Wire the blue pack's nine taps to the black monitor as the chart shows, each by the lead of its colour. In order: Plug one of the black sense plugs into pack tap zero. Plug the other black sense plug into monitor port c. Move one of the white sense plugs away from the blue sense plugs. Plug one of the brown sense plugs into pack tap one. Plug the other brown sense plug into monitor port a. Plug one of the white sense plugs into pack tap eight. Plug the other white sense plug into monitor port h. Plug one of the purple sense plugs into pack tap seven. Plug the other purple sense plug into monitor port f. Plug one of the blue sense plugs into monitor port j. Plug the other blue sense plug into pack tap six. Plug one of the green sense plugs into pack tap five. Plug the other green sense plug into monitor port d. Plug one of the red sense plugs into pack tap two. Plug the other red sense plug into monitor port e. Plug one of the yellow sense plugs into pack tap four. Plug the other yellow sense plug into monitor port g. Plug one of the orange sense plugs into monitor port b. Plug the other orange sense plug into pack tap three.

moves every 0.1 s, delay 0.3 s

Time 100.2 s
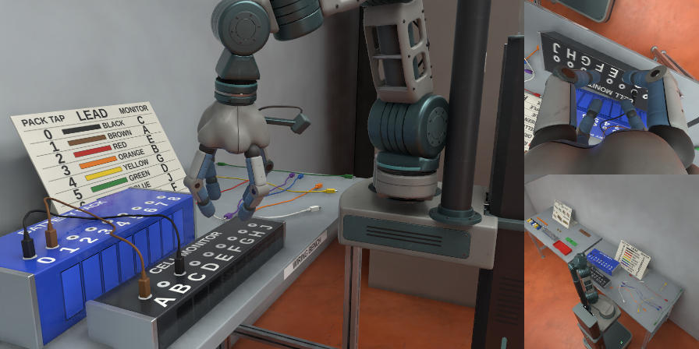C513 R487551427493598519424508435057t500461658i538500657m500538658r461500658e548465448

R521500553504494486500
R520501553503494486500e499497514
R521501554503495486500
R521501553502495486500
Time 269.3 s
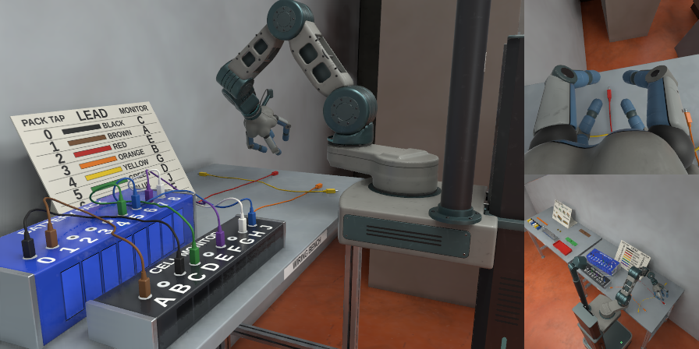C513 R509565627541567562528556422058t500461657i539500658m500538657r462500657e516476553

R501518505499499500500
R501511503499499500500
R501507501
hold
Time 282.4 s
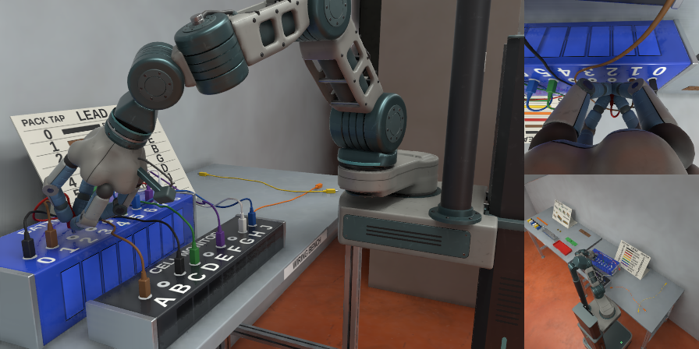C513 R429556418445580524420457458007t500492657i508500657m500518655r484500655e518480439

R500503500
R500503500500500499500
R501503500499500497500
R500503500498499495500
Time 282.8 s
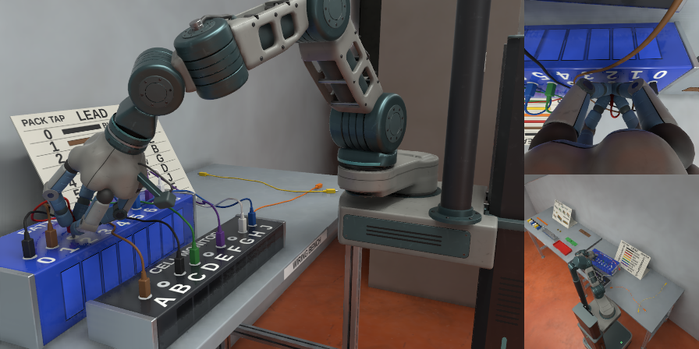C513 R429557418445580524420457458007t500492657i508500657m500518655r484500655e518480439

R500503500497499492500
R499504500496500489500
R499506501495500487500
R499508501495499486500
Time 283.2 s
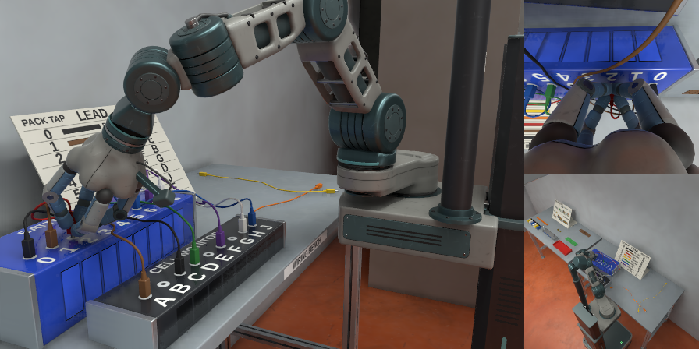C513 R429558418448583522419460458007t500492657i508500657m500518655r484500655e517480439

R500509501495499488500
R500507500497500492500
R499501500501500501500i469500477r526500483
hold
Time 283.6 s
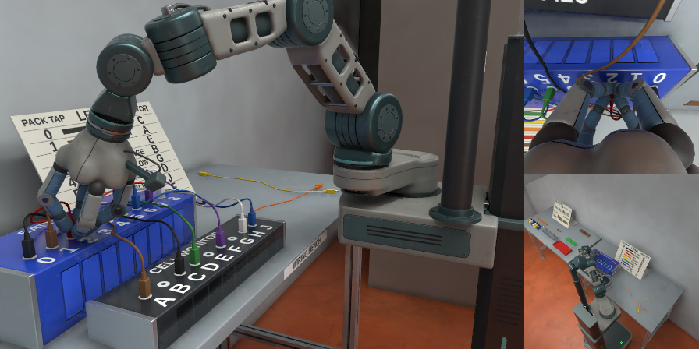C513 R429559418462591516413471460007t500492656i508500657m500518655r484500655e511482442

hold
hold
hold
hold
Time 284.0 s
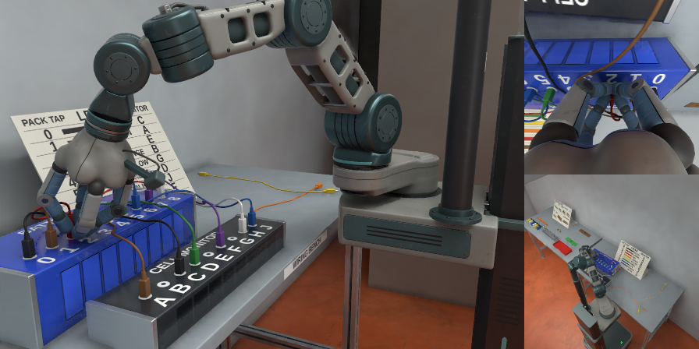C513 R429559418462591516413471460007t500492657i508500657m500518655r484500655e511482443

hold
hold
hold
hold
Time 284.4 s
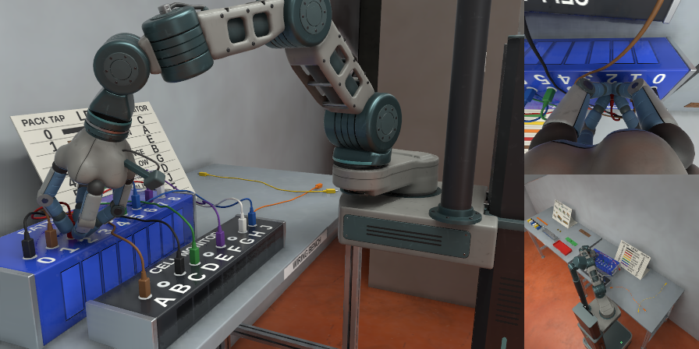C513 R429559418462591516413471460007t500492657i508500657m500518655r484500655e511482443

hold
hold
hold
hold
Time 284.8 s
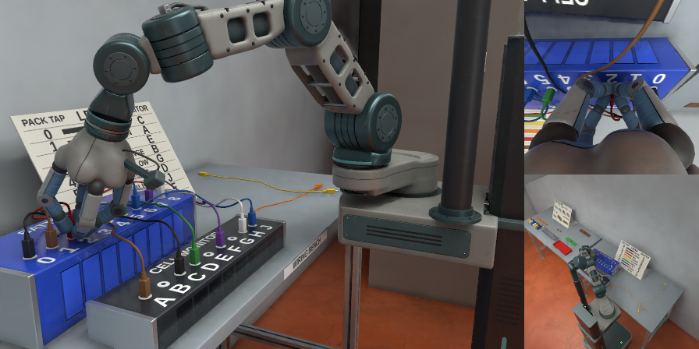C513 R429559418462591516413471460007t500492657i508500657m500518655r484500655e511482443

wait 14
R500500500500500500500
hold
hold
hold
hold
Rt500516489i475500482m500476486r522500487
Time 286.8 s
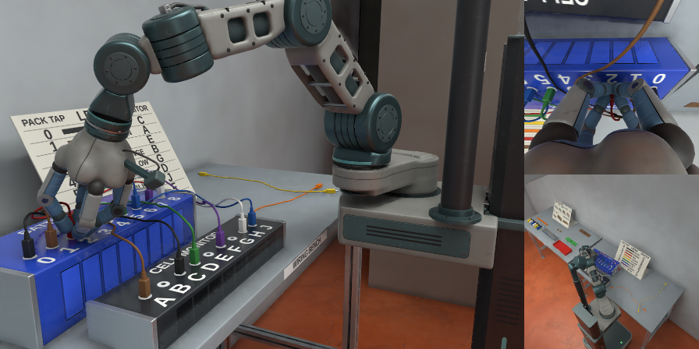C513 R429559418462591516413471460007t500492657i508500657m500518655r484500655e511482443

Rt500503496i492500493m500488495r510500496
Rt500490500i509500499m500500501r498500501
R499501500t500488501i513500501m500503502r495500502
Rm500503502r495500502
Rm500503501r495500502
Rt500496502
Rt500495502i505500502r498500501
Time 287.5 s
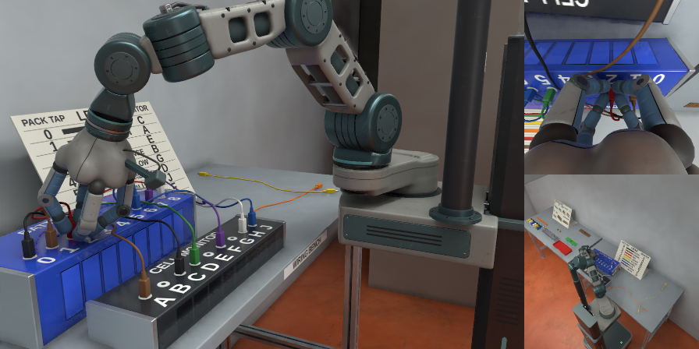C513 R429559418462591516413471460018t500483656i516500656m500520657r480500656e511482443

R500500501i505500502r501500500
R500499501t500492502i508500502m500504501r499500500
R503496499t500492502i508500502
R507492497t500493502i508500502m500504501
R514487495t500497500i502500500m500503500
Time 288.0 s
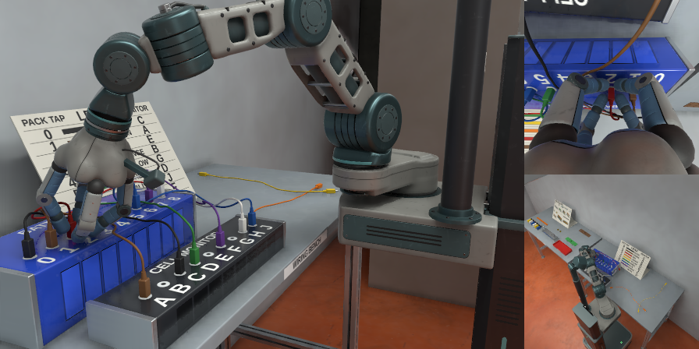C513 R429559418462591516413471460022t500481657i519500657m500521657r477500658e511482443

R520484493i501500499m500503499r498500499
R522478496500497499500t500489499i511500499m500513499r486500499
R520472502500493498500r486500500
R516465514499487496500i511500500r488500500
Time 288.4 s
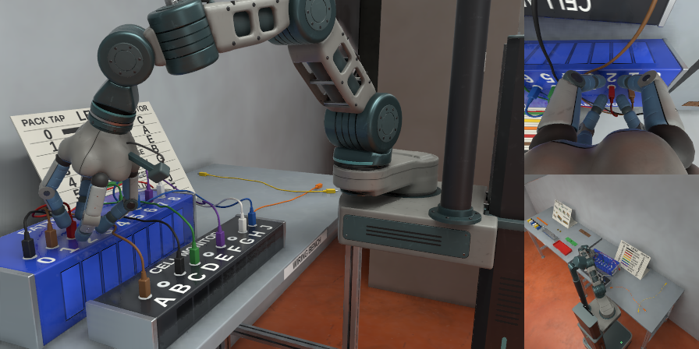C513 R432555417462591516413471460033t500473659i527500658m500525658r476500658e513480443

R512461523499480494500i505500500m500505500
R511462532500475492500
R512468538501472491500
R514477543501471490500
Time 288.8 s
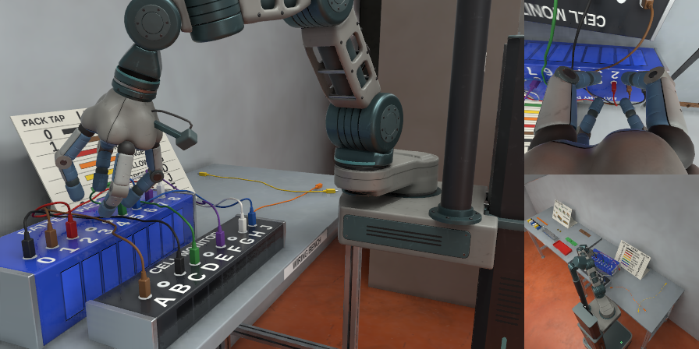C513 R441544417463592511417473451055t500463658i536500658m500536657r464500658e521472449

R515485548502472490500
R516492551503473490500
R517497551503473490500
R517502551502473491500
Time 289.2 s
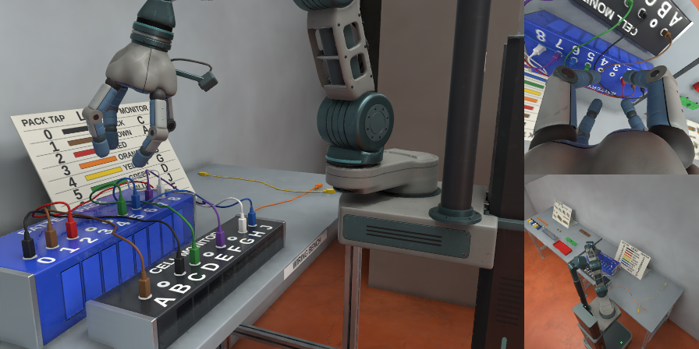C513 R446530432472596499440482422057t500462658i538500658m500538657r462500657e527464467

R516506550502473491500
R516513546501472490500e497499523
R514521541500472489500
R511527533499475490500
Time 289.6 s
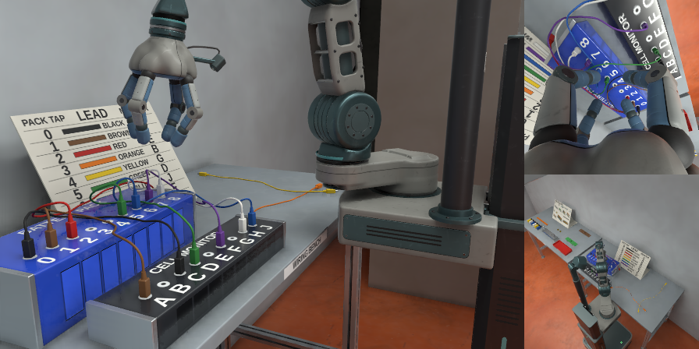C513 R454529453486599495474491404057t500462658i538500658m500538657r462500657e530462483

R508529526498480492500
R506527517498486494500
R504522511498491496500
R502515507499496498500
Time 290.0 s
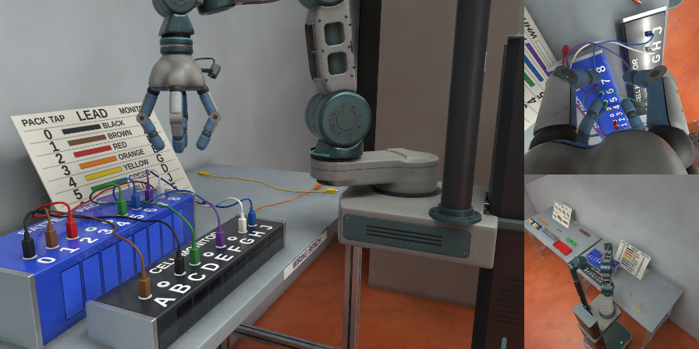C513 R461537470502600493513492401057t500462658i538500658m500538657r462500657e528462492

R501509504499498499500
hold
R500501500
hold
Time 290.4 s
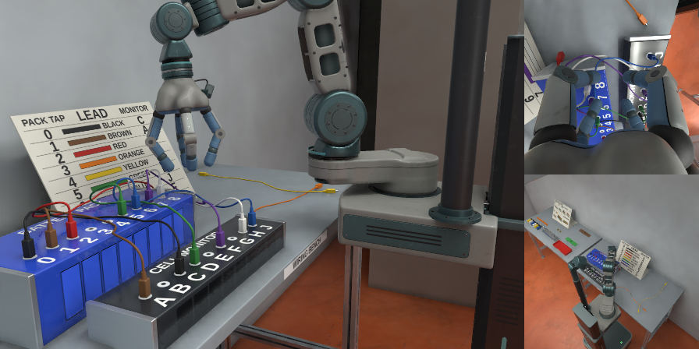C513 R463546476510599491527488404057t500462658i538500658m500538657r462500657e524462495

hold
R500501504500501501500t500503500i497500500m500498500r502500500
R499502510498501503500t500505500i495500500m500495500r505500500
R497504519495501505500t500505500i495500500
R493508528493501507500t500504500i495500500m500495500r505500500
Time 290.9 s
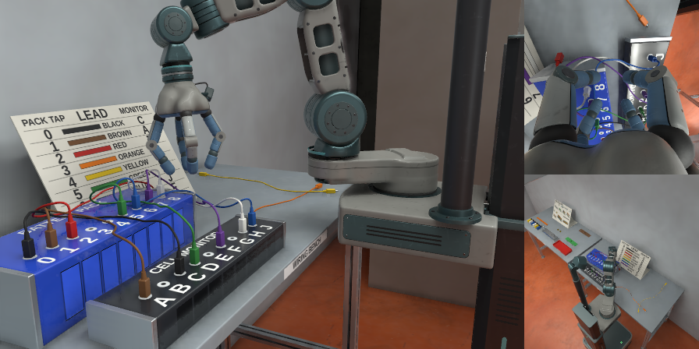C513 R463548476510599490528488405057t500462658i538500658m500538657r462500657e523463496

R488514536490500508500t500503499i496500499m500497499r503500499
R484519539488498509500t500507497i489500496m500490496r510500496
R482524539487496510500t500503499i496500499m500496499r504500499
R482528536487495510500t500505499i492500498m500492498r508500498
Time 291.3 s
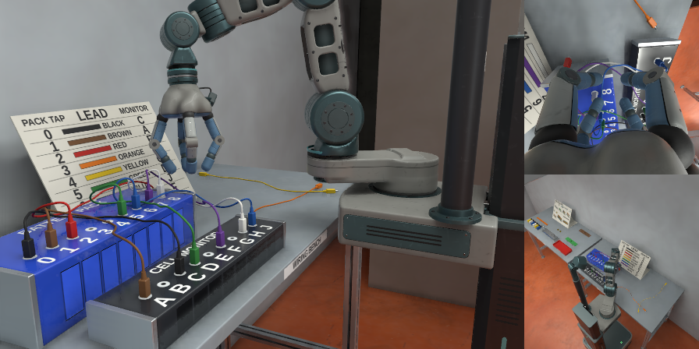C513 R461550483503599484527484405048t500467658i533500658m500534657r466500657e526462500

R482530528489496510500t500506498i491500496m500491497r509500497
R482530519491497509500t500497502i505500502m500504502r496500502
R484526511494498507500
R487520507496499505500
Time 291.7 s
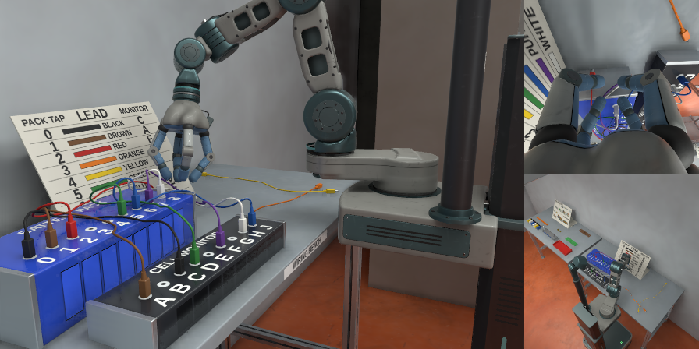C513 R453559499492594467535472411036t500472656i527500656m500527655r473500655e520464514

R491513504498500503500
R495507502t500499500
R498503500500500501500
hold
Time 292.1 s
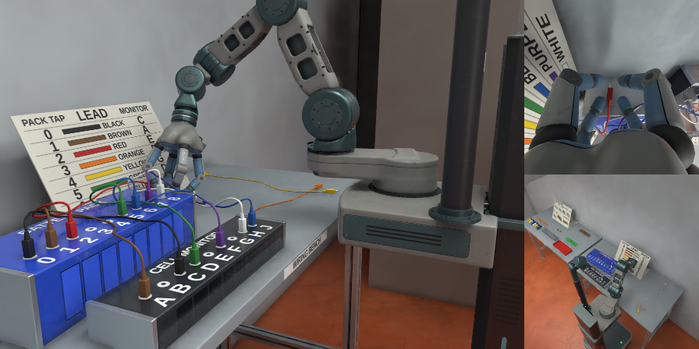C513 R446570504484589457541467415041t500470658i530500657m500530657r470500657e510468524

hold
hold
R500499499t500506500i495500500m500495500r505500500
R500499499501500500500
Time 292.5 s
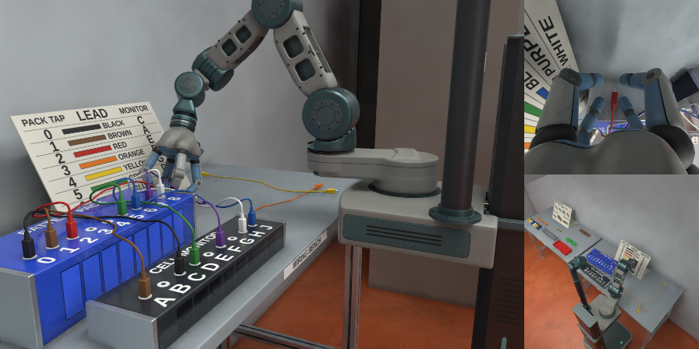C513 R445572505483588456542467416043t500469658i531500658m500531657r469500657e508469525

R501499498502501499500i495500500
R501499498t500503499i496500499m500497499r503500499
R501499498t500507497i490500496m500491496r509500496
R501498499501500500500t500501500i499500500m500499500r501500500
R501498498502500499500t500499501r500500501
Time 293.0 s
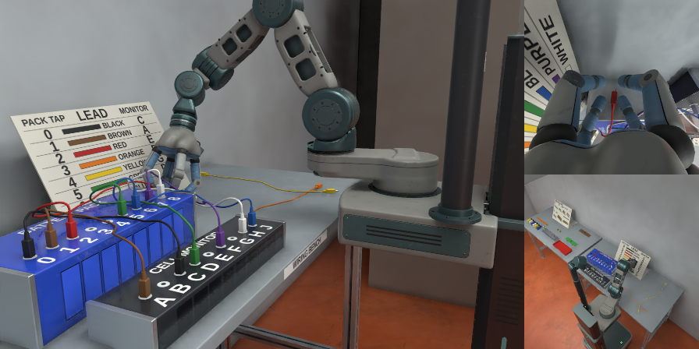C513 R445572504483589458541468415034t500474658i527500658m500527657r473500657e509469523

hold
R500499498501501499500
R500499498501501500500
R500500496501500500500
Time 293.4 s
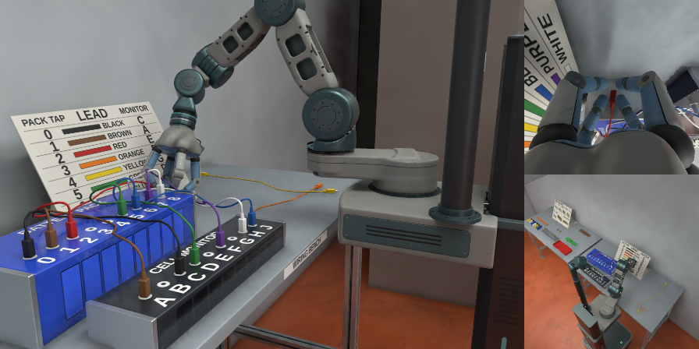C513 R446571504483590459541469414027t500477657i523500656m500523656r477500656e510468522

R498502494
R497502493
R497502493
R498501495
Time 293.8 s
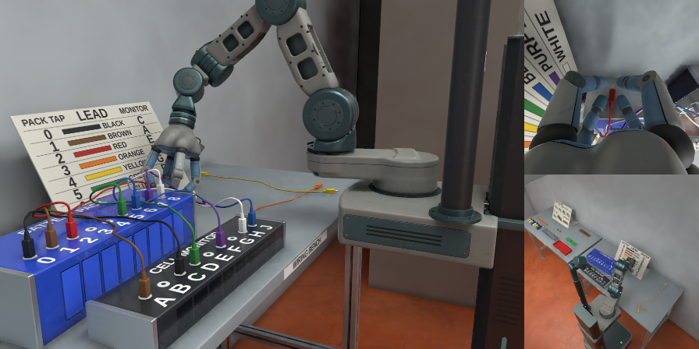C513 R446571503483591461540470413030t500475658i525500657m500525657r475500657e510468521

R499501496
R499501498
hold
hold
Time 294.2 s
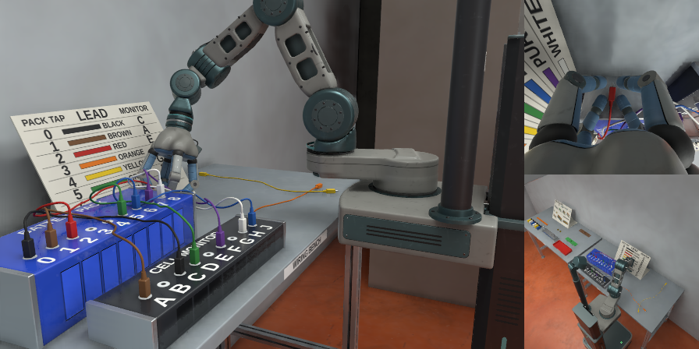C513 R445572500484591461540470413030t500475658i525500657m500525657r475500657e509468519

Rm500501501
hold
hold
hold
